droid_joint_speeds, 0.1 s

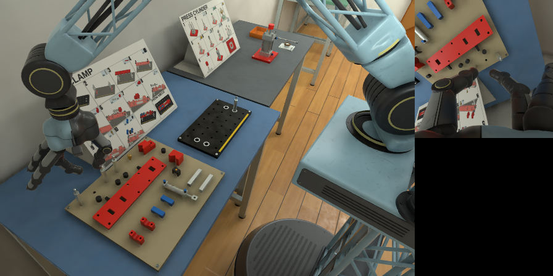R joints -28 46 20 88 -18 50 -9, 626 493 995, 0 0 -100, 46 89 0, 23, tips 0 -24 176, 30 124 157, 0 22 178, -30 124 157. Torso joints 584. Camera 109 683 1547, 42 -60 -68, -79 -61 5

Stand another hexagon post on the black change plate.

[-0.18, 0.29, 0.00, -0.39, -0.10, 0.15, -0.10, 0.85, 0.000, 0.000, 0.000, 0.000, 0.000, 0.000, 0.000, 0.000, 0.000, 0.000, 0.000, 0.000, 0.000]
